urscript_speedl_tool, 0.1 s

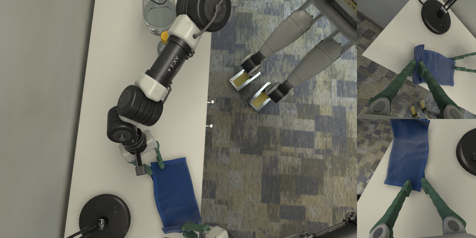R -75 829 -50, 26 84 -48, -88 0 -48, 28. L 35 796 -242, -58 81 8, -28 -29 92, 4. Camera 859, 1 99 13, 100 -1 0

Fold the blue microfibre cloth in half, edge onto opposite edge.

speedl(in_tool([-0.002, -0.006, 0.002, 0.01, 0.08, -0.02]), a=5) # right
rq_move(191) # right
speedl(in_tool([-0.002, -0.005, -0.003, 0.00, 0.00, 0.00]), a=5) # left
rq_move(250) # left
